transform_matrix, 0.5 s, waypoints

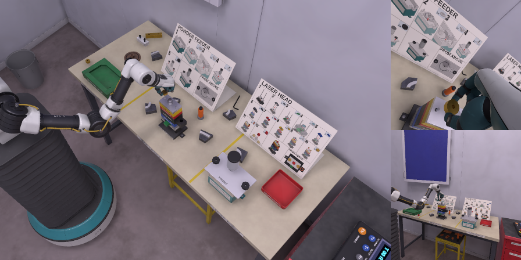R 595 -385 268, 0 0 -100, 99 -13 0, 11, tips 16 28 124, 16 63 125, 6 45 63, -10 43 56, -22 41 51. Base. Camera -19 -1217 1503, 38 39 -84, 72 -70 0
matrix: 0.134 0.991 -0.003 0.595 0.991 -0.134 -0.004 -0.385 -0.004 -0.003 -1.000 0.268; gripper: 0.011; thumb: 0.016 0.028 0.124; index: 0.016 0.063 0.125; middle: 0.006 0.045 0.063; ring: -0.010 0.043 0.056; little: -0.022 0.041 0.051
base: 0.000 0.000 0.000

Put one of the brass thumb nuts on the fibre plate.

matrix: 0.134 0.991 0.003 0.597 0.991 -0.134 0.003 -0.378 0.003 0.002 -1.000 0.240; gripper: 0.000; thumb: 0.017 0.040 0.121; index: 0.016 0.053 0.122; middle: 0.006 0.044 0.063; little: -0.021 0.041 0.051
